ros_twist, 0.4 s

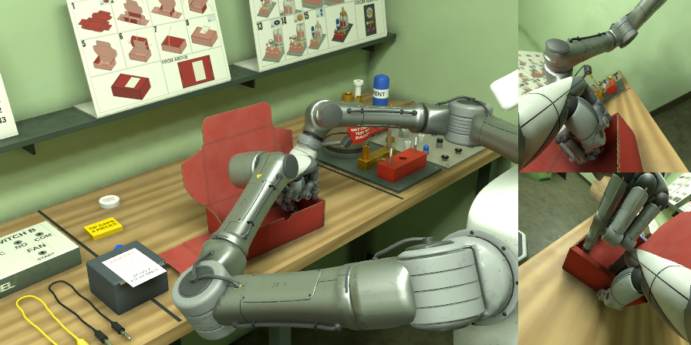R 687 -120 819, 0 -4 -100, 4 100 -4, 3, tips 17 42 133, 23 61 134, 6 61 133, -11 60 130. L 617 -104 883, 3 -48 -88, -6 88 -48, 0, tips 22 -47 87, 19 -49 133, 6 -47 81, -11 -43 72. Base. Camera -261 893 1573, 66 -62 -43, -69 -72 -2

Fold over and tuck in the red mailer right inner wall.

right_twist: {linear: {x: -0.001, y: 0.000, z: 0.000}, angular: {x: 0.00, y: 0.00, z: 0.00}}
right_gripper: {position: 0.000}
right_thumb: {thumb_x: 0.000, thumb_y: 0.000, thumb_z: 0.000}
right_index: {index_x: 0.000, index_y: 0.000, index_z: 0.000}
right_middle: {middle_x: 0.000, middle_y: 0.000, middle_z: 0.000}
right_ring: {ring_x: 0.000, ring_y: 0.000, ring_z: 0.000}
left_twist: {linear: {x: -0.001, y: 0.007, z: -0.025}, angular: {x: -0.04, y: -0.01, z: -0.02}}
left_gripper: {position: 0.000}
left_thumb: {thumb_x: 0.000, thumb_y: 0.000, thumb_z: 0.000}
left_index: {index_x: -0.001, index_y: -0.006, index_z: 0.004}
left_middle: {middle_x: 0.000, middle_y: 0.000, middle_z: 0.000}
left_ring: {ring_x: 0.000, ring_y: 0.000, ring_z: 0.000}
cmd_vel: {linear: {x: 0.000, y: 0.000}, angular: {z: 0.000}}
